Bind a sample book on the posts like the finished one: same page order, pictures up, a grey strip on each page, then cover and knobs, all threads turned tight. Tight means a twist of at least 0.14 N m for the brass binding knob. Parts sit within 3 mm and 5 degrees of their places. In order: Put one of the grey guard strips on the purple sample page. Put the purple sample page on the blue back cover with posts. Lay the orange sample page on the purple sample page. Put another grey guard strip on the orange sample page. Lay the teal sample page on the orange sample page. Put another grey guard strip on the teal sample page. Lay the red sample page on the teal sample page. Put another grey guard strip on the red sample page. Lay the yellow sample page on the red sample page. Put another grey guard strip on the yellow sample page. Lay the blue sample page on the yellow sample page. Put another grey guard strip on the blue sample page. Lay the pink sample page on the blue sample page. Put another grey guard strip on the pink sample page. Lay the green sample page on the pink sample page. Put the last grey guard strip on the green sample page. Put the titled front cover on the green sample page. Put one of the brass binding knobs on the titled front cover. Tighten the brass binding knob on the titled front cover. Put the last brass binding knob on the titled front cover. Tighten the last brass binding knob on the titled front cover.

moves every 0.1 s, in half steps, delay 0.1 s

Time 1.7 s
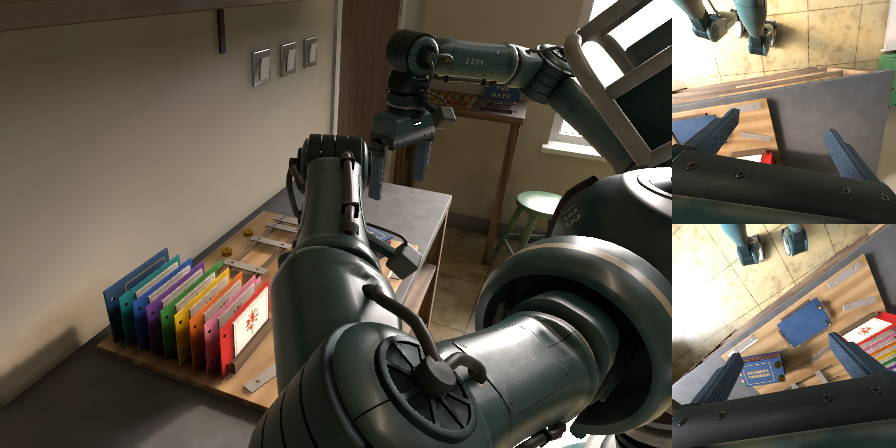C527 R532581446500600500430500429110e597538479 L503597365499600500430499428110e508545290

hold
B503503501
B510510503
B518518505
B524524506
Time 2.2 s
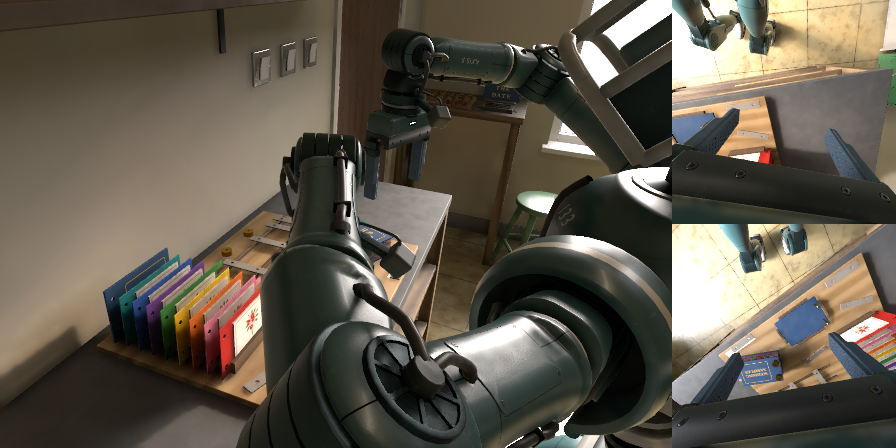C527 R528581445500600500430500428110e595538479 L499596364499600500431499428110e506545289

B527526507
B525524506
B519519505
B510510503
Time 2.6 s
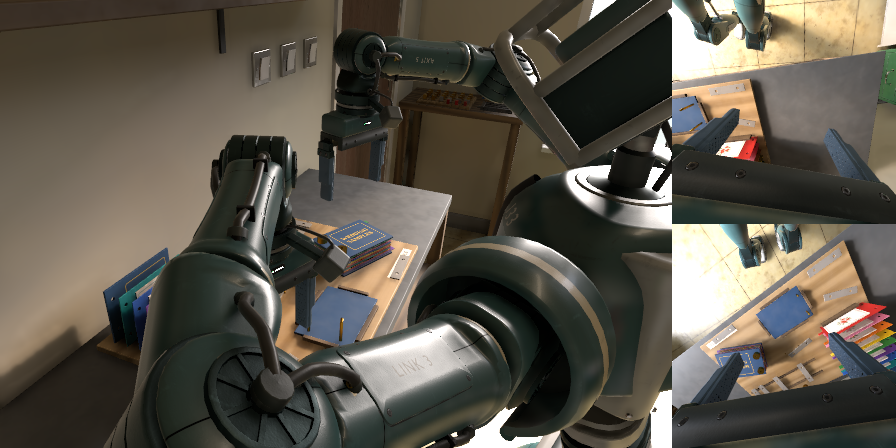C527 R509582444501600500432500427110e574538478 L482597362500600500432499427110e490545287

hold
hold
hold
hold
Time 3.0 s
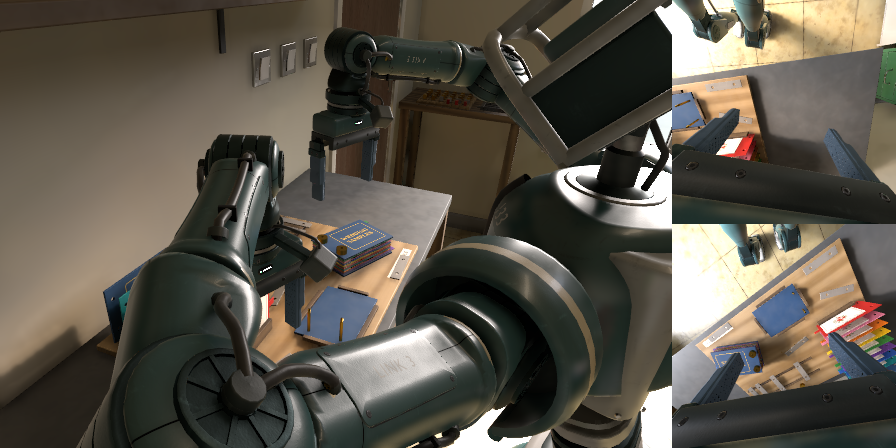C527 R509581443500600500432500427110e573538478 L482597361499600500432499426110e489545287

hold
hold
hold
L498500502
L493500505504502501500
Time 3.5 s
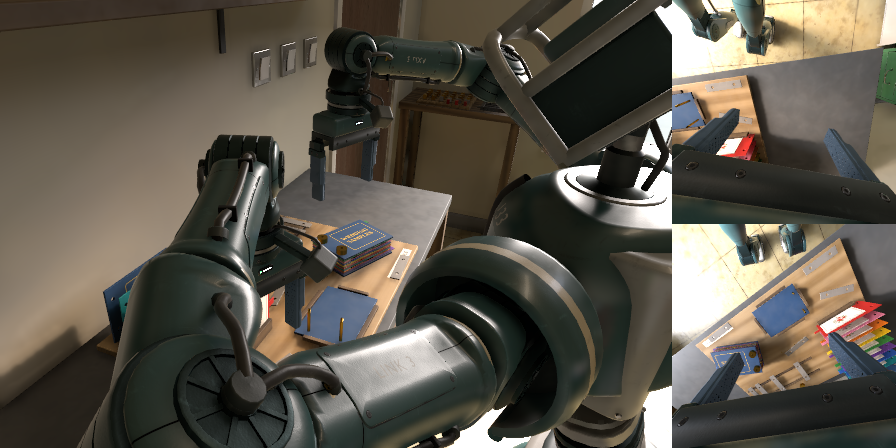C527 R509581443500600500432500427110e573538478 L482597361499600500432499426110e489545287

L484500514510504503500e501506496
L473500522515506506500e501508494
L459500531521508511500e501512492
L446496537526512516500e504514488
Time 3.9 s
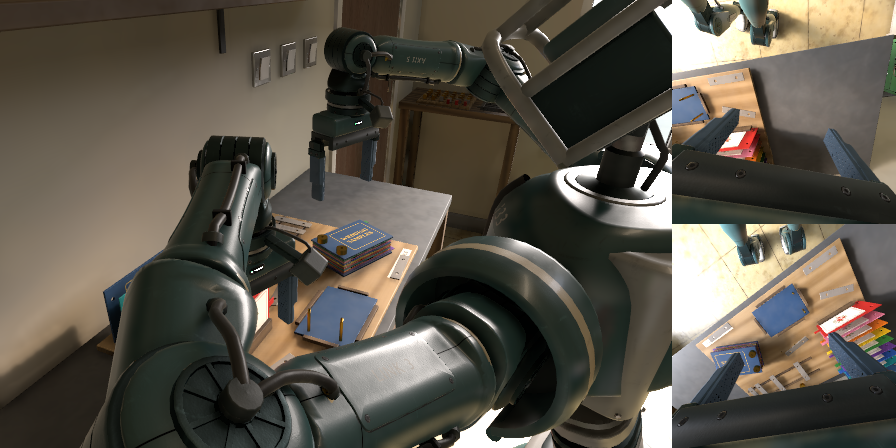C527 R509581443500600500432500427110e573538478 L478597364497600506430502428110e489546286

L434492541531516521500e504520488
L421488545535518527500e502526488
L410482548536520533500e500528488
L400474546535524541500e499528490
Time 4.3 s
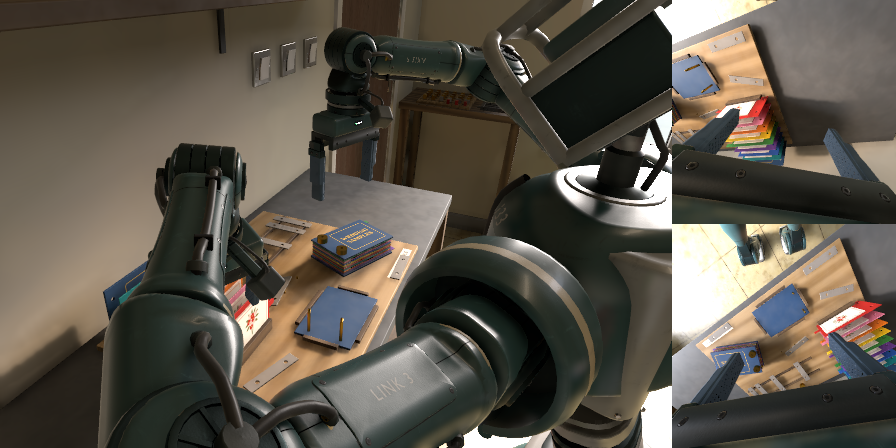C527 R509582443500600500432500427110e573538478 L461595374482593532421505440110e489552283

L391468543533526549500e500532488
L385460538532526557500
L384454532527528564500
L387450526522528574500e495536495
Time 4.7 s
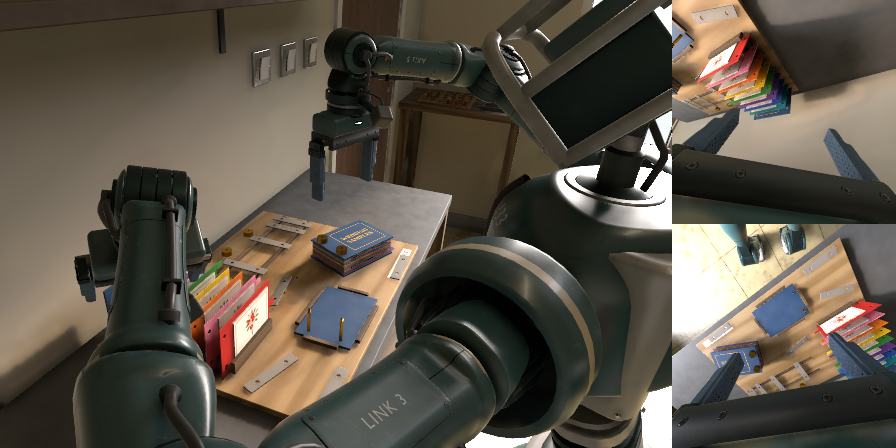C527 R509582443500600500432500427110e573538478 L438588382459571558411485456110e488559282

L394446521517528581500e492538499
L406444519510526588500e487536506
L421448517501524591500e485534508
L439452520497526594500e484530510
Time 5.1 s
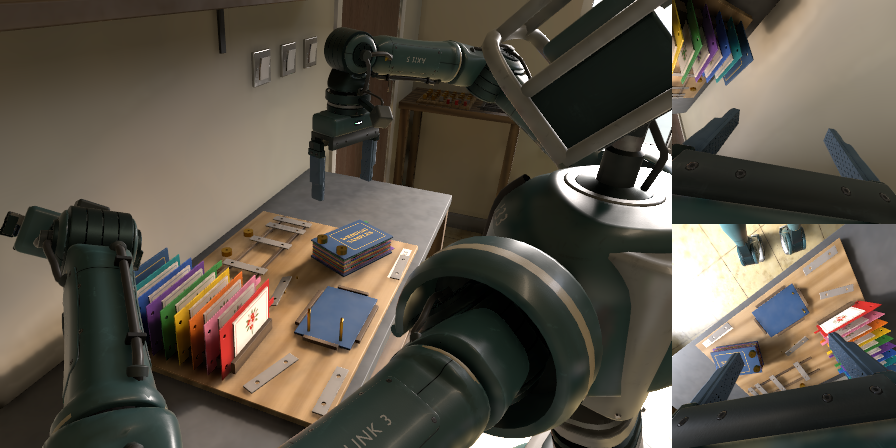C527 R509581443500600500432500427110e573538478 L416576386441534573428437471110e486568282

L456456522492526600500e482530514
L476464525488524601500
L496474530486522599500
L513482534484524599500e477526521
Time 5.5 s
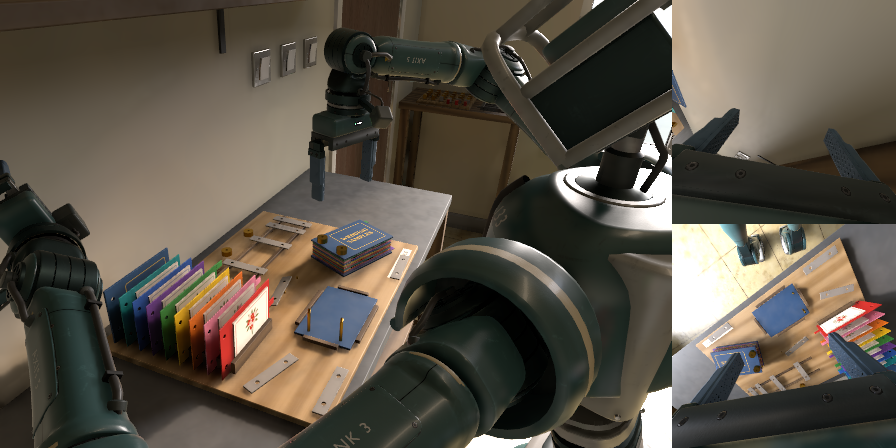C527 R509582443500600500432500427110e573539478 L408568392446497584487402488110e482574286

Re500496500 L529494538484524597500e478514525
L545506539484526595500e476510525
L559514541483530603500e476510527
L564528535485530593500e478504525
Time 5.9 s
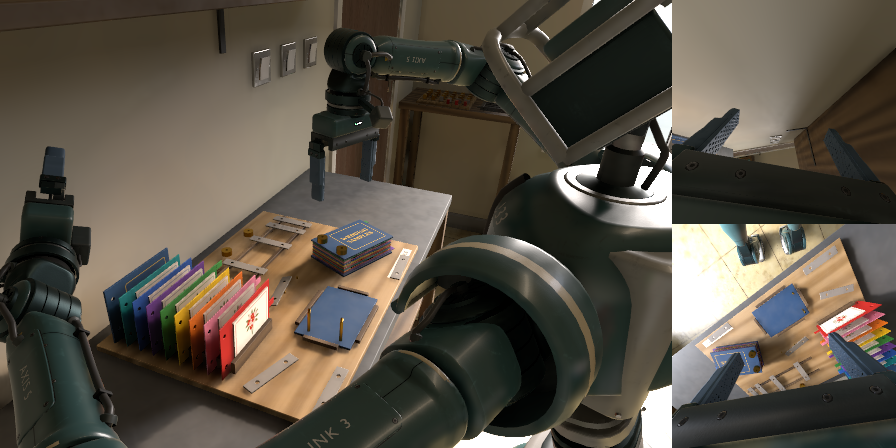C527 R509582443500600500432500427110e573538478 L414568398468480593545411496110e479576290

L563538525489528579500e481500521
L564540519492528572500e483498522
L559542512493530566500e485498520
L554544506494528558500e485496520
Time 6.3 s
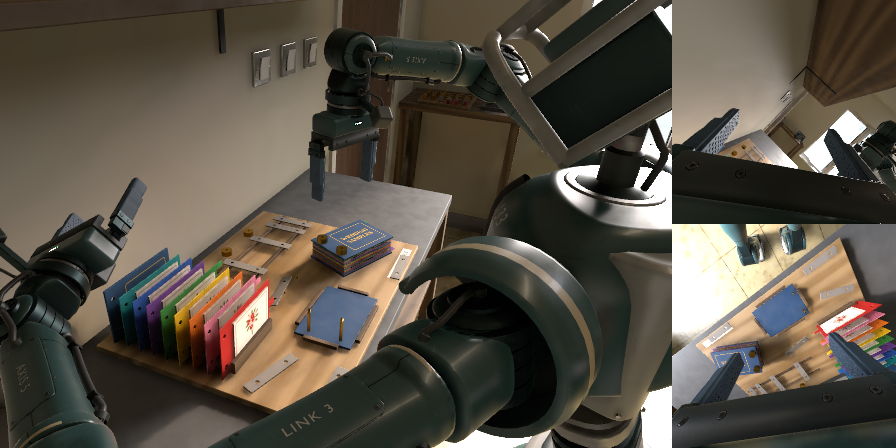C527 R509582443500600500432500427110e573538478 L429576405507481598590459486110e474577296

L546542501495526548500e490496515
L539536497494524540500e490496515
L531530496495520532500e492496511
L523522495499514522500e495496507
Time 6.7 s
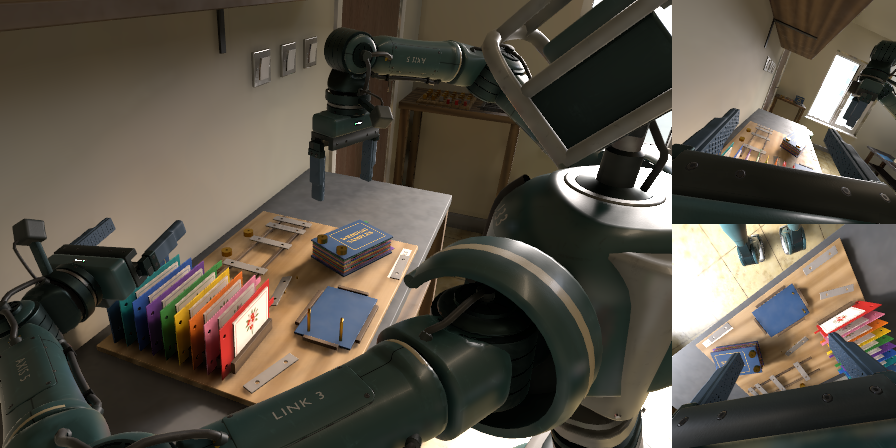C527 R509582443500600500432500427110e573538478 L438584405529491595595489470110e472576299

L515516496498510514500
L507510497499506508500
hold
hold
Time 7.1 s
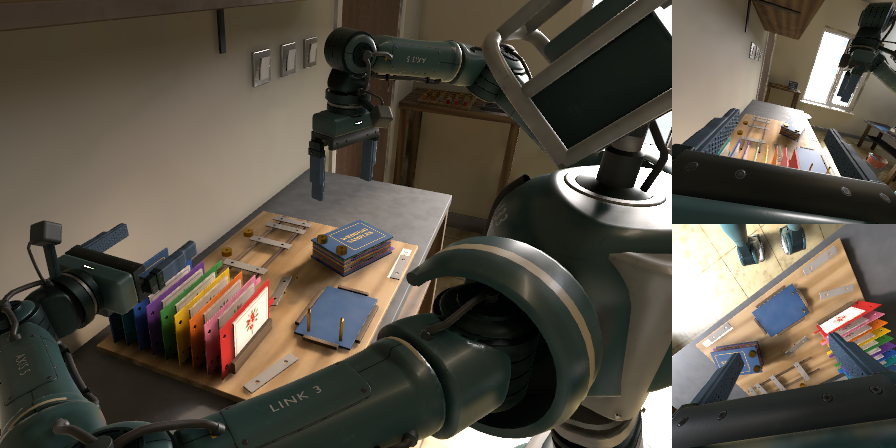C527 R509581443500600500432500427110e573538478 L441588404537496593593500463110e471576300

R500500500500546500460 L498500502500500500460
R500500500500594500460 L493500503500500500460
R500500500500610500460 L487500506500500500460
R500502498500604500460e510474489 L481498507500500500460
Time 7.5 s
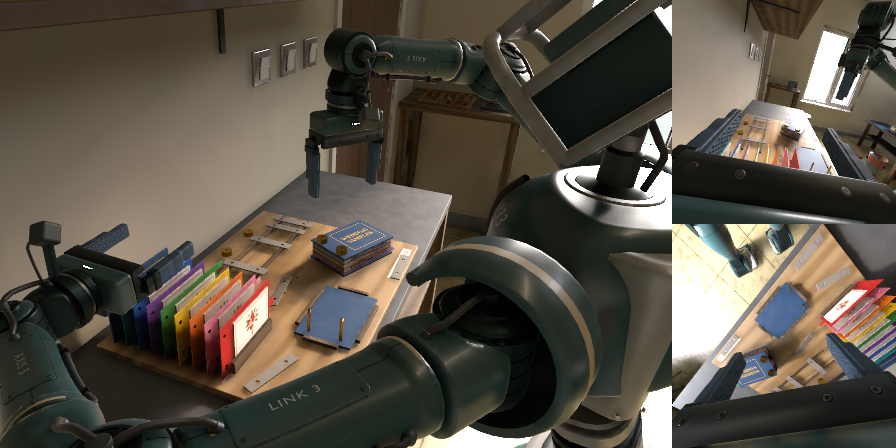C527 R509582443500600500411500454100e574537478 L441588405537496593593500463100e471576301

R501506480494568501460 L474500510498500500460
R498512457488532502460 L468500514500500500460
R498522431479518503460 L465500515500500500460
R497530407473522504466 L465500515500500500460
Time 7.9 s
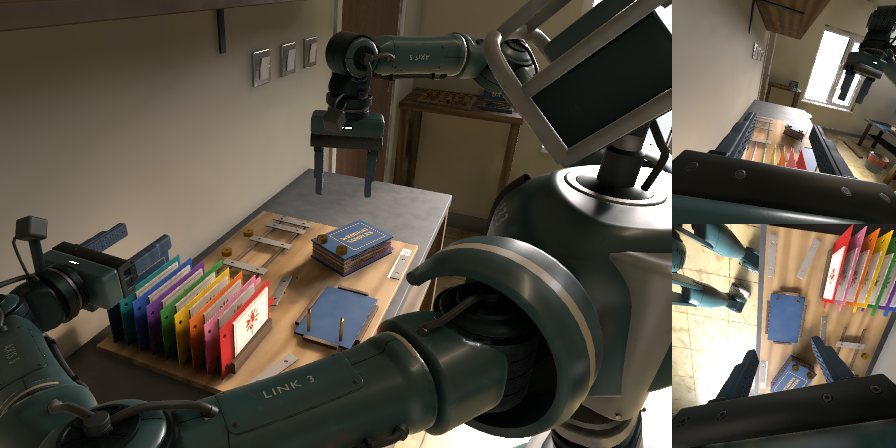C527 R509584437499600494400499507060e574535476 L434588407538496593593500462060e467576308

R497532396471524506500 L472500512500500500461
R497530394471524508500 L479500509
R497530396471524506500e485512494 L485500506
R496528400471522506500e483510492 L491500505
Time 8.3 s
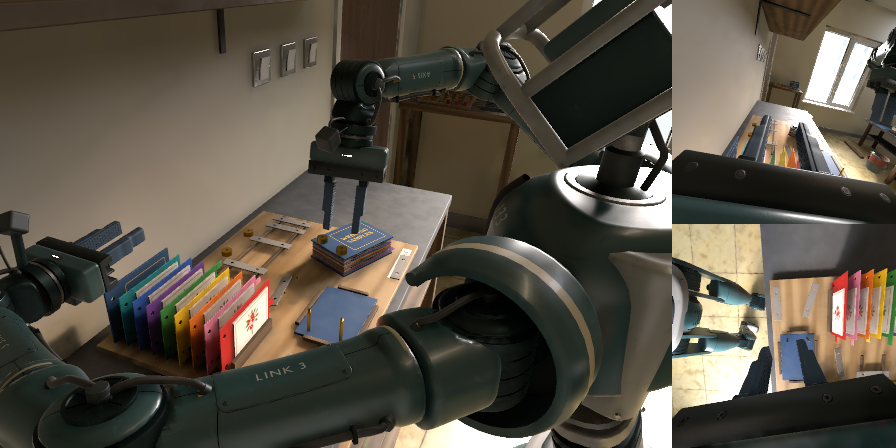C527 R508590415491596474403498525030e570538475 L428588410538497592593500462024e465577313

R497522421477518505500
R497516447483512504500 L498498500
R498508473492506503500
R499502492
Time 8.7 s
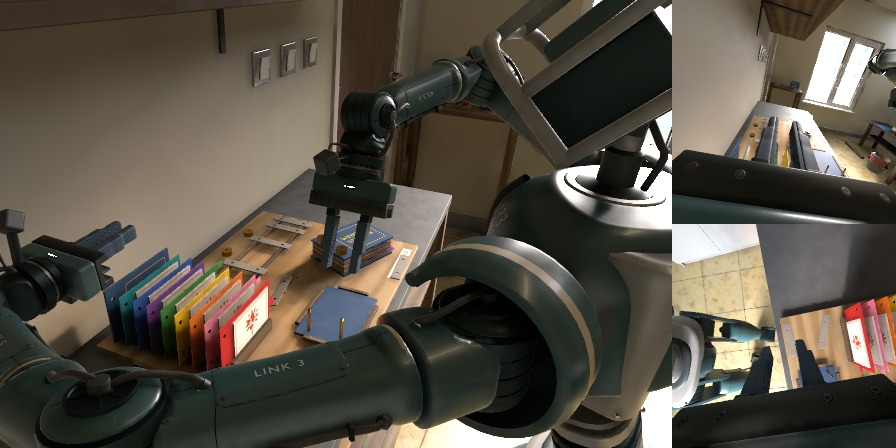C527 R507595399485591461407500537030e567540474 L428588410538497592593500462016e465577314

hold
hold
L500502500
R500506500 L500506500
R500516500e500516500 L500516500e500512500
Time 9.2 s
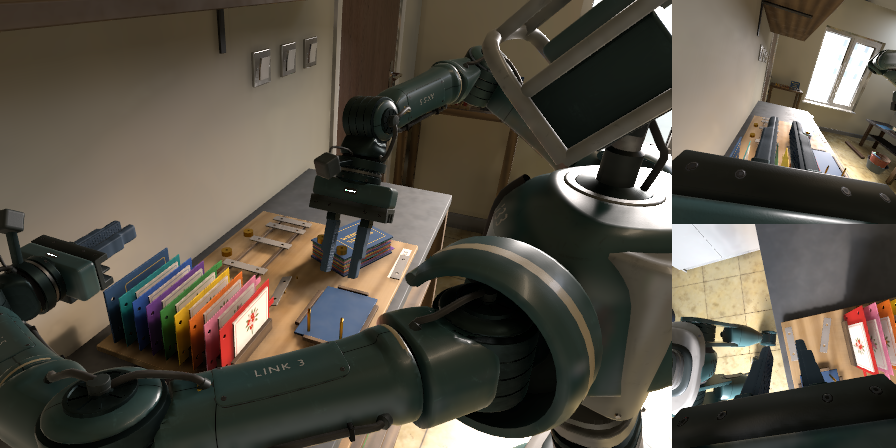C527 R507595399484591461407500537030e567539474 L428588410538497593593500462016e465577314

R500528500e500530500 L500528502e500526500
R500538500e500538500 L500538502e500538500
R500546500e500542500 L500546500e500542500
R500552500e500546502 L500552500e500546500
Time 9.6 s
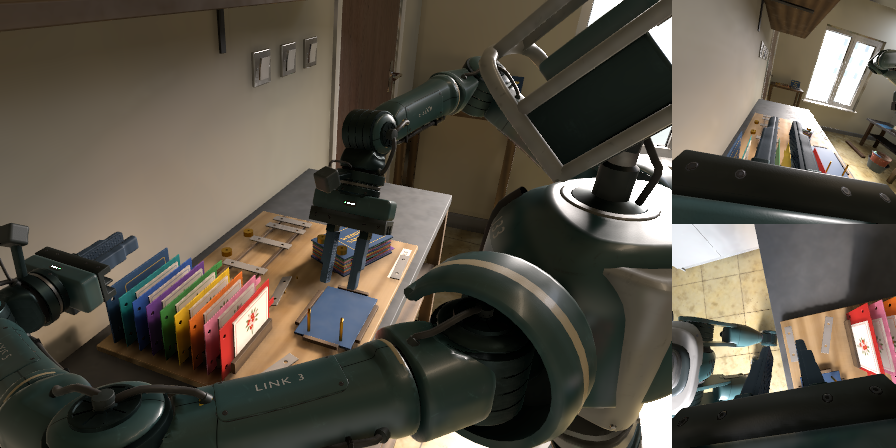C527 R507601399484591461407500537030e567545474 L428593410538497593593500462016e465582314

R500546500e500544500 L500546500e500544500
R500544500e500544500 L500544500e500544500
R500542500e500544500 L500542500e500542500
R500544500e500544500 L500546500e500544500
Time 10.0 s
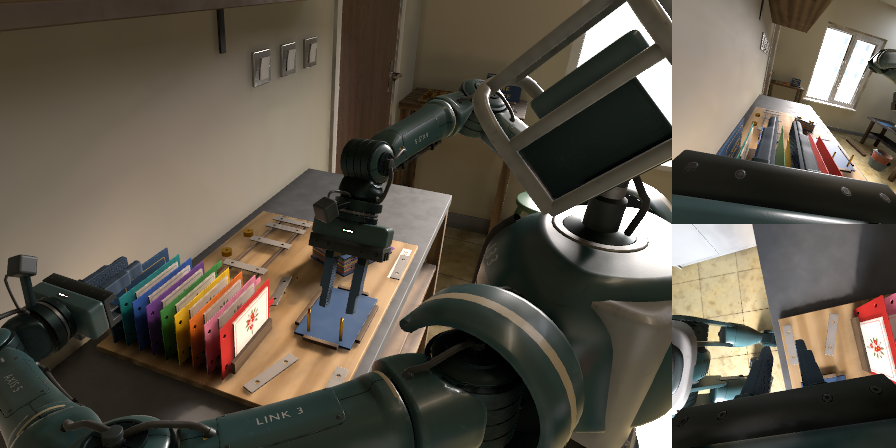C527 R507611399484591461407500537030e567555474 L428604410538497593593500462016e465592314

R500544500e500544500 L500544500e500544500
R500544500e500544500 L500544500e500544498
R500542500e500544500 L500542500e500544498
R500542500e500542500 L500540500e500544498
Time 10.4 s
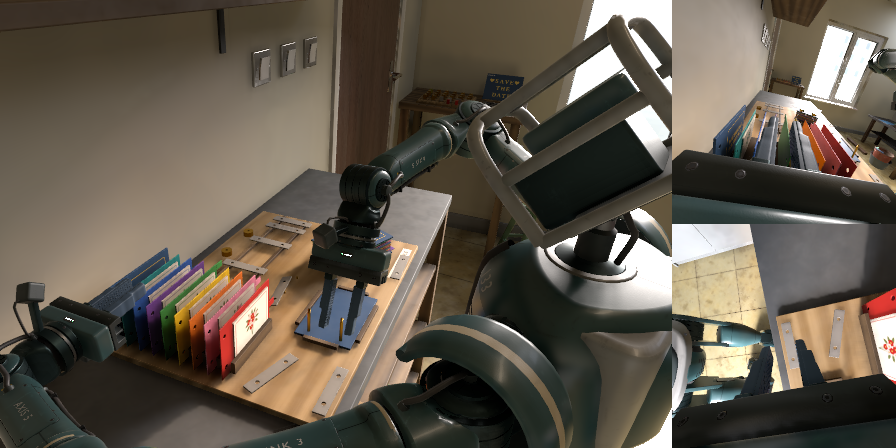C527 R507622399484591461407500537030e567567474 L428615410538497593593500462016e465604314

R500540500e500540500 L500540500e500540500
R500542500e500540500 L500542500e500540500
R500542500e500542500 L500542500e500540500
R500540500e500542500 L500540500e500542500
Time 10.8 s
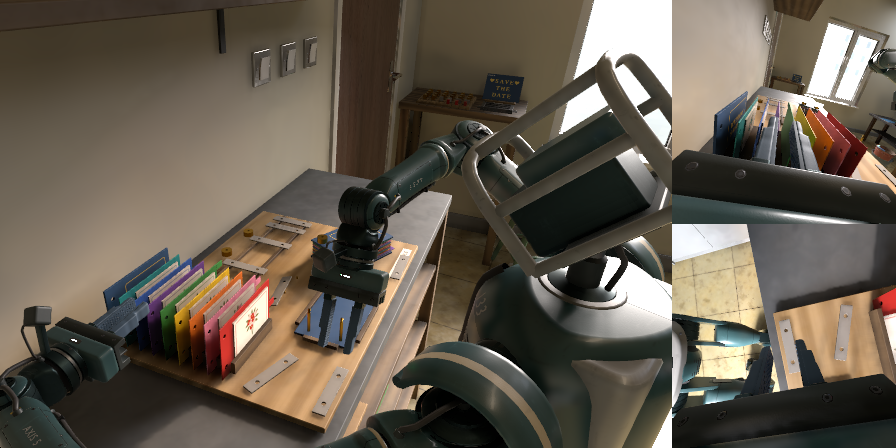C527 R507630399484591461407500537030e567574474 L428623410538497593593500462016e465611314

R500538500e500540500 L500538500e500542500
R500538500e500540500 L500538500e500540500
R500534500e502538500 L498534500e500538498
R500524502e504530499 L500524500e500530498
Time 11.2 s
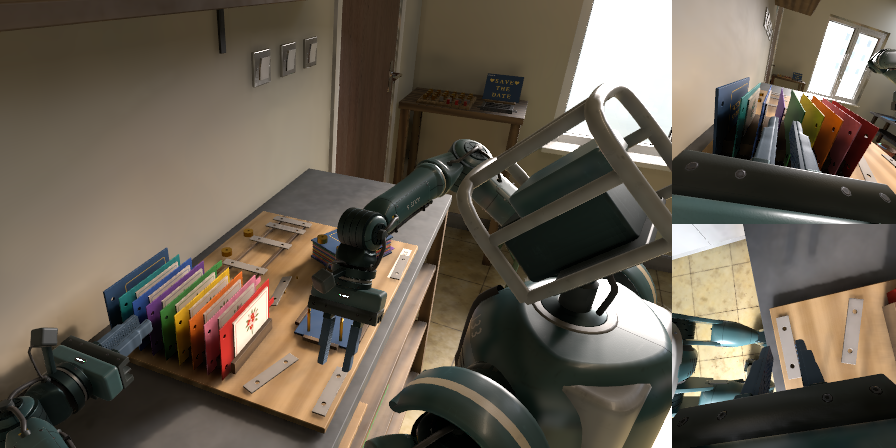C527 R507639399484591461407500537030e567583474 L428632410538497593593500462016e465620314

Re502516500 L500510500e500514498
R500502500
hold
hold
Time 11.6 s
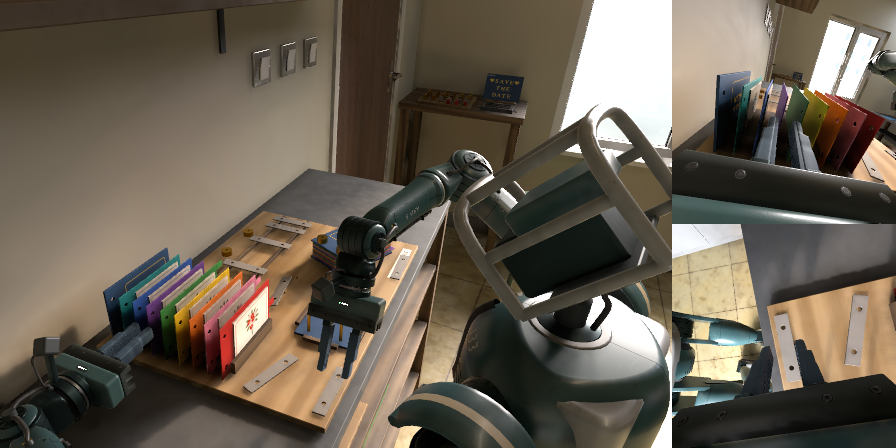C527 R507642399484591461407500537030e567587474 L428635410538497593593500462016e465624314

hold
R500512500 L499514506500498500500
R498524500 L498526514500496502500
R496532499 L503524525500496502500
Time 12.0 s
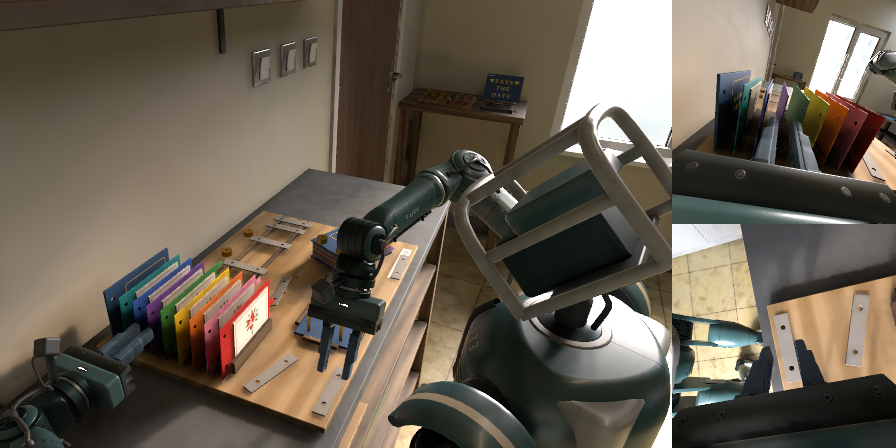C527 R507643399484591461407500537030e567587474 L428636411537497593593500463016e465624314

R498532500 L507512533
R500528500 L511506534
R500522500 L510502528500500502500
L508500515
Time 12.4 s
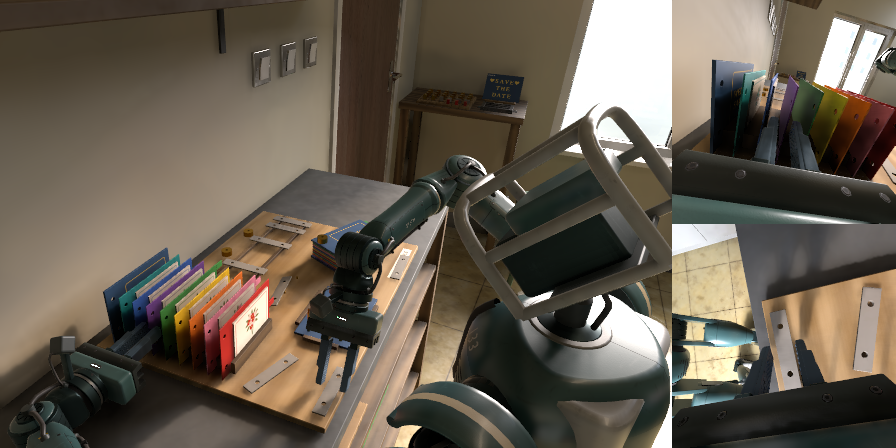C527 R506650399484591461407500537030e566590475 L429639418536497593593501464016e464625318

hold
hold
R500504500500500500470 L498500500500500500484
hold
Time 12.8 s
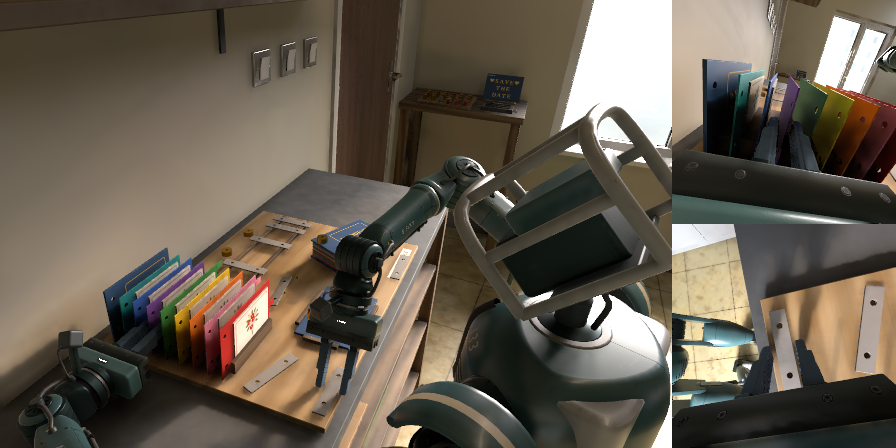C527 R506651399484591461407500537030e566590475 L430639419536497593593502464016e464625318

hold
hold
hold
hold
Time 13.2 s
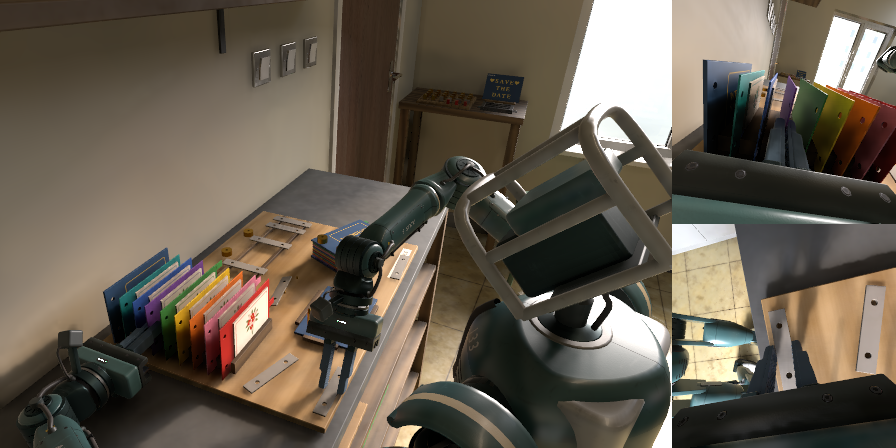C527 R507651399484591461407500537021e566591475 L430639419536497593593502464001e464625318

R500486502500502500500
R499466504500504500500
R498452512500514500500
R499454520500526500500 L500498500
R501470524500532498500e532462503 L500482500
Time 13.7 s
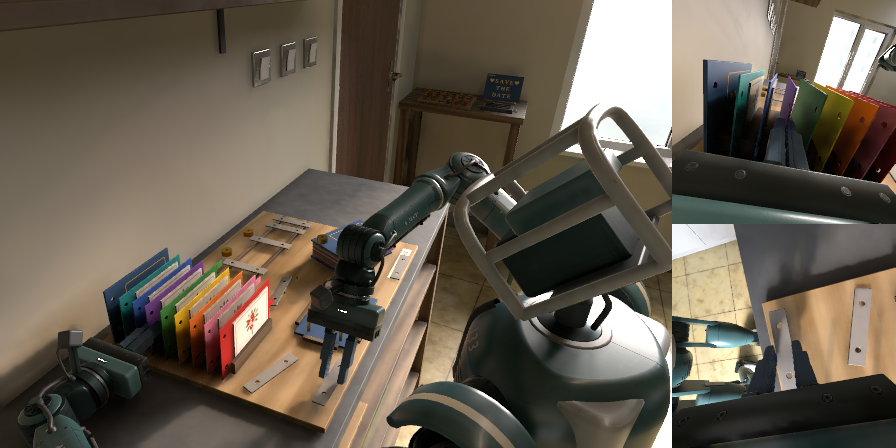C527 R506643401481591462410500544021e569585475 L430639419536497593593502464001e464625318

R500486528500536500500e532464501 L500456500
R500494530500536500500e532468503 L500424500
R502494531500536500500 L500402500
R502494529500536500500 L506392501498500498500
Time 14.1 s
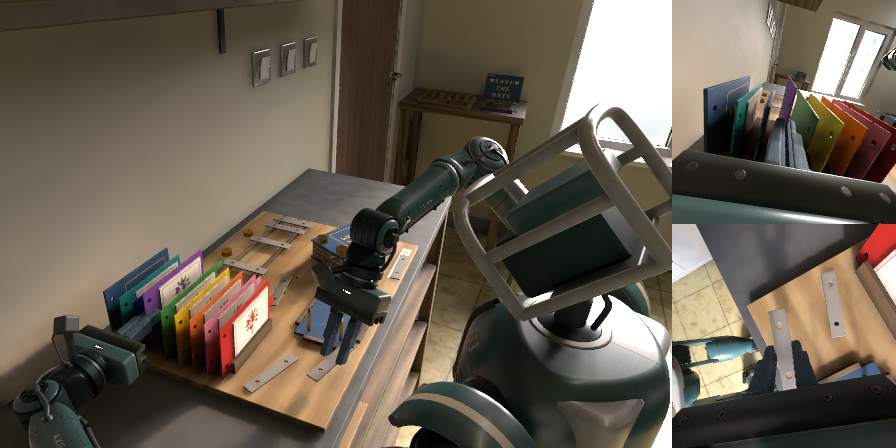C527 R507640407472591468425500566021e576578475 L429627419536497593593502464001e464620316

R502494531500538500500 L516398502497498493500
R501494535500538500500 L538432503491498480500
R503492539500536500500 L558470504486498472500e516482462
R505490549500536500500 L568492506482498467500e518484460
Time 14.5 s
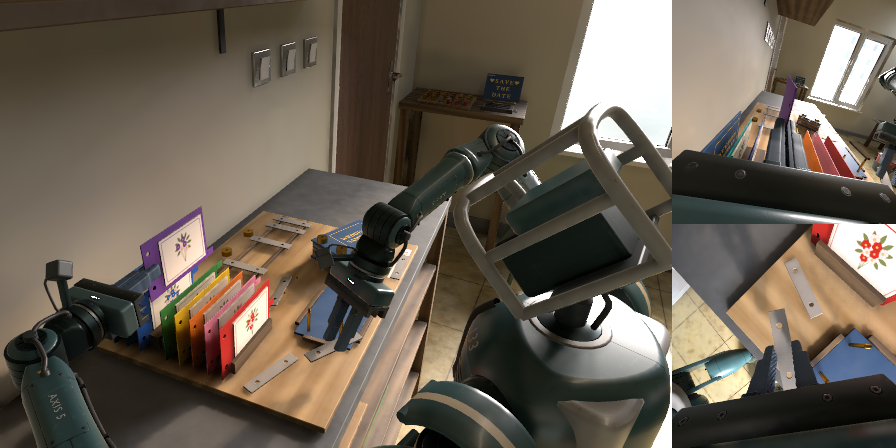C527 R507638414464591477447500585021e583572474 L435609420534499594593490466001e466615311

R507486562502536500500 L572500506483498465500
R509482580502536498500 L572504506483498465500
R509480592500536498500 L570504506483498465500
R512478601500538500500e556492518 L570504506482498467500
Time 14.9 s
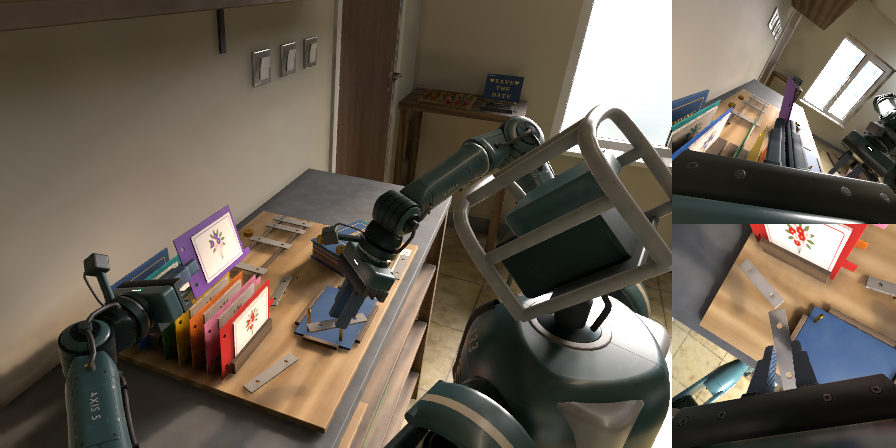C527 R509635429460591488472500596021e593570477 L451609421532502595588463471001e470614304

R515478605500538500500e556494516 L570504506482498467500
R515476607502536500500e552498516 L570506506482498467500
R513476607502536500500e547502513 L568506506483496465500
R515476607502536500500e541502510 L568504506483496465500
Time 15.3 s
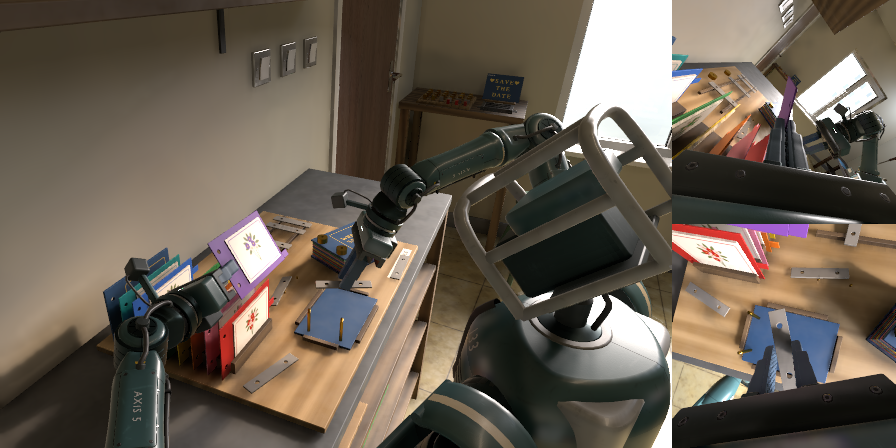C527 R512630452458591500500500600021e605570481 L466610423531506595576438479001e472612299

R515476607500538500500e537504507 L570504504482498467500
R515476605500536500500e529504506 L570504506482500467500
R514482599502534500500e521504505 L570504506483498465500
R512498574502526500500e513504506 L570504506481498465500
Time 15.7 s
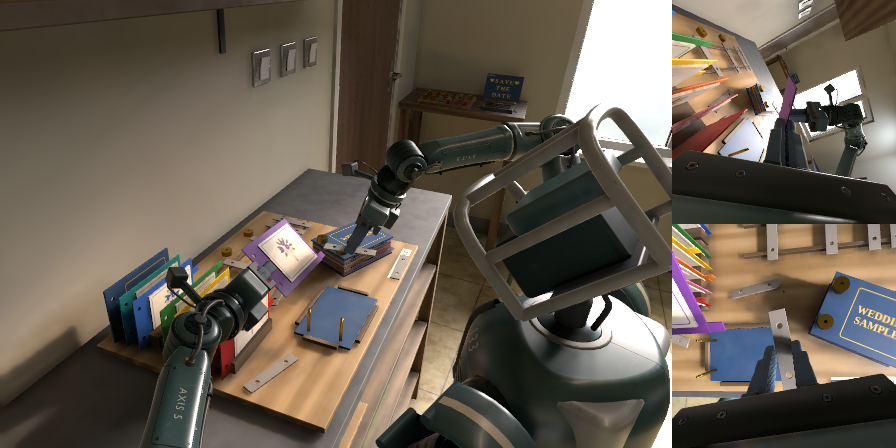C527 R515625475459591511527501596021e612571483 L481611424531510594557419489001e473610298

R506514541500514498500 L570506506480498467500
R501514518500506498500 L564512507482496467500
L559522510482496467500
L546542515480496467500
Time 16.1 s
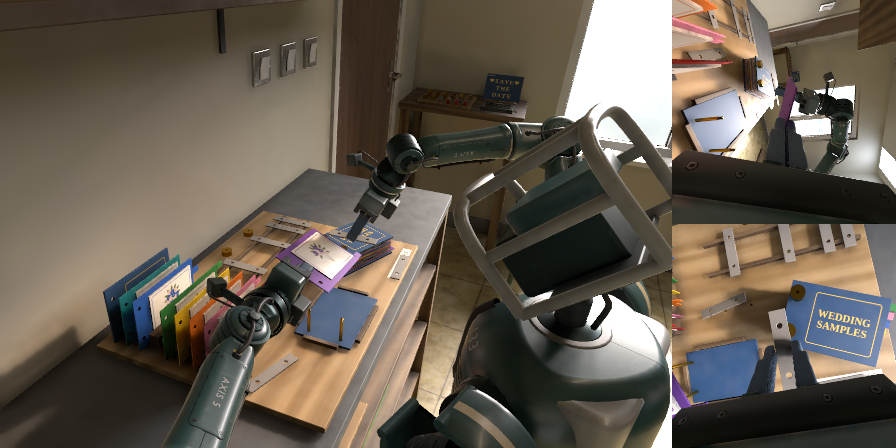C527 R517627484461591515536500593021e612571483 L494612426532513594538407500001e474605299

L531560521479496467500
L517574525480494471500
L508576525483494475500
L504562517490498486500
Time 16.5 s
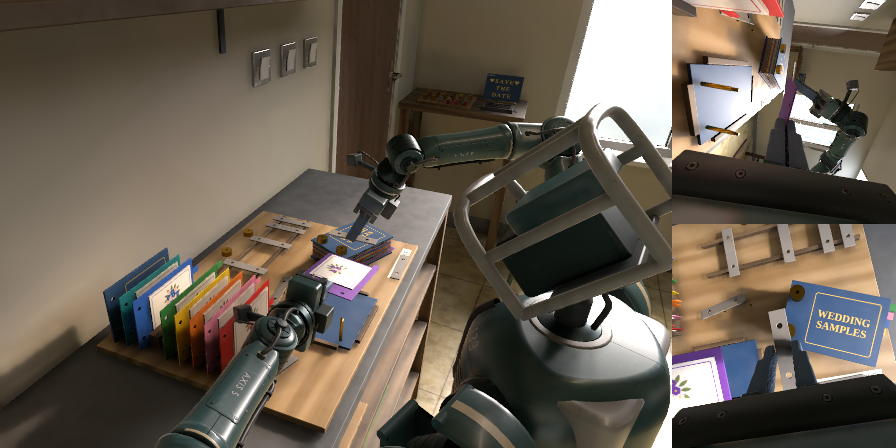C527 R517627484461591515536500593021e612571483 L502624430532519593514402515001e470602307

L501542506497500495500
L500522500
hold
hold
